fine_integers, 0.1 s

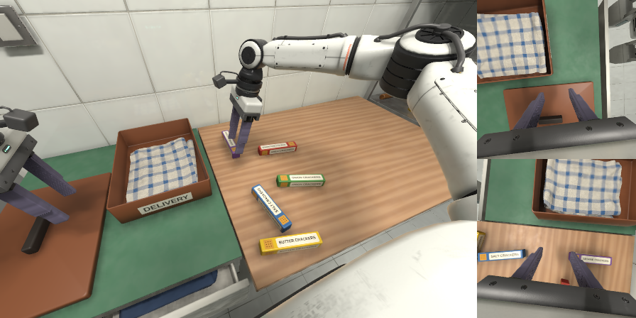R 564 -220 131, 3 20 -98, 99 -13 0, 70. L 498 225 158, 0 -8 -100, -100 3 0, 63. Base. Head -25 44. Camera 144 -35 497, 65 -30 -70, -42 -91 0
56394,-21969,13066,-22527,-19871,-2283,7037,49835,22452,15840,21532,-22149,846,6267,0,0,0,-4361,7684

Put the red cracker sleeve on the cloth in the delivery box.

56977,-26887,12564,-22624,-19596,-2360,7037,48472,25160,16241,21709,-22131,503,6567,-4,-1,-2,-4358,7683
